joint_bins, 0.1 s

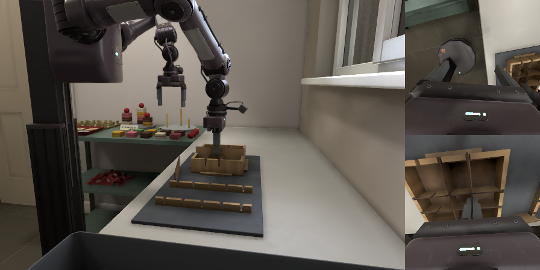R joints 97 28 -123 95 -60 4 -8, 479 -144 73, 0 0 -100, -29 -96 0, 2. L joints 132 38 -130 139 -59 13 -120, 321 151 210, -1 0 -100, 84 -54 0, 110. Torso joints 739. Base. Camera 345 -1030 301, 9 98 -19, 100 -9 0

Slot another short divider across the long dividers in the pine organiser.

127 127 128 127 129 127 128 0 128 128 128 128 128 128 128 255 128 128 128 128
